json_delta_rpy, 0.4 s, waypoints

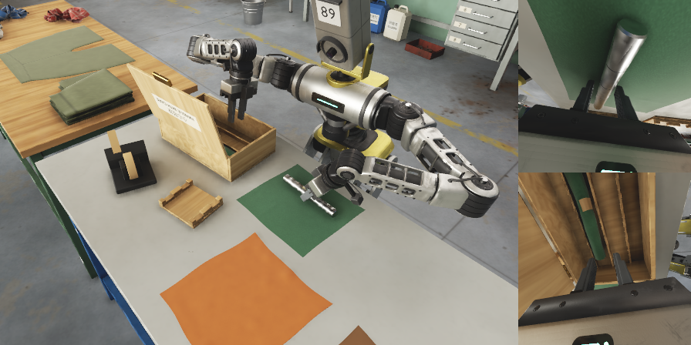R 311 -201 139, 19 -1 -98, -98 5 -19, 31. L 328 111 21, -7 -52 -85, 99 -13 1, 38. Base. Camera 1009 524 780, -56 -51 -66, -67 74 0

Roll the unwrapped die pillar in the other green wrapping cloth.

{"right": {"position": {"x": -38.0, "y": 136.5, "z": -13.0}, "rotation": {"roll": 0.7, "pitch": 7.8, "yaw": -2.8}}, "left": {"position": {"x": 1.4, "y": 20.5, "z": 28.9}, "rotation": {"roll": 1.0, "pitch": 0.1, "yaw": 0.0}}}
